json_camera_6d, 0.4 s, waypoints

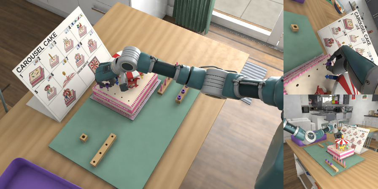R -145 -40 1259, 1 38 92, -100 -1 2, 3, tips 16 33 125, 16 59 126, 7 44 65, -10 42 58, -21 41 52. Base. Camera 1143, 0 -57 -82
{"arm": {"position": [-0.145, -0.040, 1.259], "rotation": [-0.020, 0.924, -0.381, -1.000, -0.015, 0.017], "gripper": 0.003, "thumb": [0.016, 0.033, 0.125], "index": [0.016, 0.059, 0.126], "middle": [0.007, 0.044, 0.065], "ring": [-0.010, 0.042, 0.058], "little": [-0.021, 0.041, 0.052]}, "base": [0.000, 0.000, 0.000]}

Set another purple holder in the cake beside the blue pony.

{"arm": {"position": [-0.146, -0.040, 1.261], "rotation": [-0.023, 0.927, -0.375, -1.000, -0.020, 0.010], "gripper": 0.000, "thumb": [0.016, 0.039, 0.123], "index": [0.017, 0.053, 0.124], "middle": [0.007, 0.044, 0.066], "ring": [-0.010, 0.042, 0.059], "little": [-0.022, 0.040, 0.054]}, "base": [0.000, 0.000, 0.000]}
